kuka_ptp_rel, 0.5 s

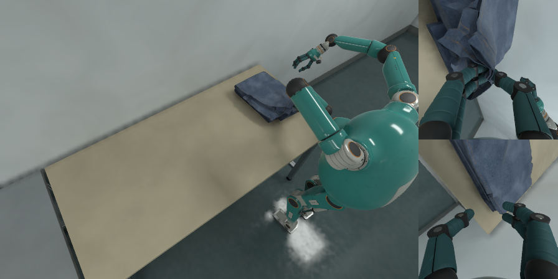R joints 93 69 -89 68 137 -55 -61, 627 -263 187, 27 56 -78, 34 70 62, 50, tips 0 -34 146, 12 33 147, -12 33 147. L joints 119 23 -112 124 -150 79 133, 448 -60 153, 81 -23 -54, 52 -14 84, 0, tips 0 9 146, 12 -8 147, -12 -7 147. Torso joints 472. Base. Camera -20 960 1195, 43 -35 -83, -59 -81 3

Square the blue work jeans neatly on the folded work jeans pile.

R: PTP_REL {A1 0.21, A2 0.23, A3 0.01, A4 0.31, A5 -0.09, A6 0.05, A7 0.16}
R: GRIP(50.4)
L: PTP_REL {A1 5.56, A2 5.10, A3 2.73, A4 0.23, A5 6.48, A6 -5.23, A7 -4.85}
